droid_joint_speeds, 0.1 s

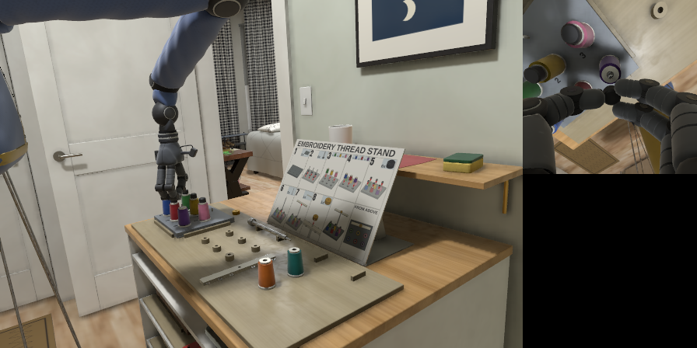R joints 93 16 -114 119 -69 -8 -42, 549 24 126, -1 -1 -100, -60 -80 1, 9, tips 0 -17 158, 15 14 160, -15 14 160. Torso joints 825. Camera 343 -1099 422, 40 89 -21, 90 -42 -8

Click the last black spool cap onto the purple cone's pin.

[0.00, 0.00, 0.00, -0.05, -0.01, 0.06, -0.05, 1.00, 0.000, 0.000, 0.000, 0.000, 0.000, 0.000, 0.000, 0.000, 0.000, 0.000]
